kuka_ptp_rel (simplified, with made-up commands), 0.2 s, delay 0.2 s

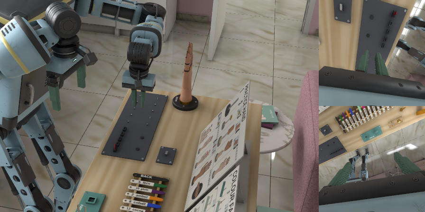R joints 125 59 -78 106 -70 115 -128, 401 -321 430, 0 0 -100, 0 -100 0, 110. L joints 89 32 -85 112 77 -93 0, 400 106 143, -1 1 -100, -98 -19 1, 18. Torso joints 489. Base. Camera 1004 -1190 1100, -31 77 -56, 92 39 3

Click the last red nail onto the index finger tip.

L: PTP_REL {A1 -2.46, A2 -6.16, A3 -1.75, A4 -3.76, A5 -3.11, A6 1.00, A7 2.78}
